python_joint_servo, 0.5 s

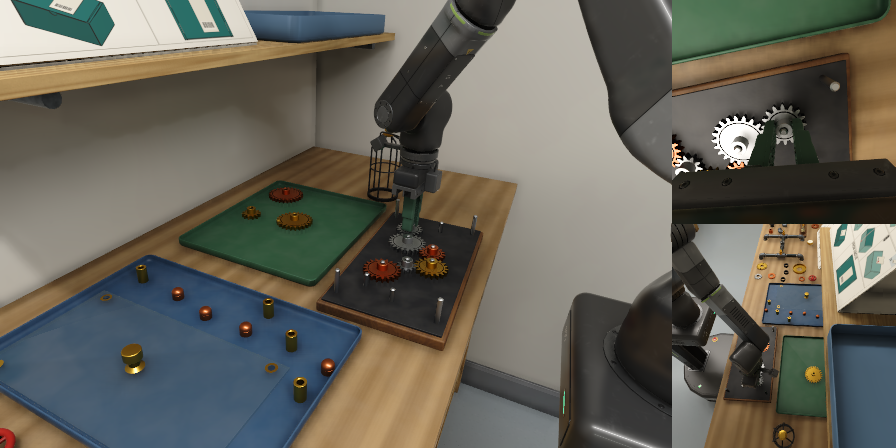R joints 28 50 91 0 39 -22, 458 -283 44, 0 0 -100, -10 -100 0, 18. Torso joints 465. Camera 263 483 428, 38 -81 -45, -90 -44 4
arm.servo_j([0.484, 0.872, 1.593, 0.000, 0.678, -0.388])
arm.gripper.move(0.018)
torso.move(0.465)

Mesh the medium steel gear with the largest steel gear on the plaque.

arm.servo_j([0.484, 0.871, 1.595, 0.000, 0.678, -0.387])
arm.gripper.move(0.030)
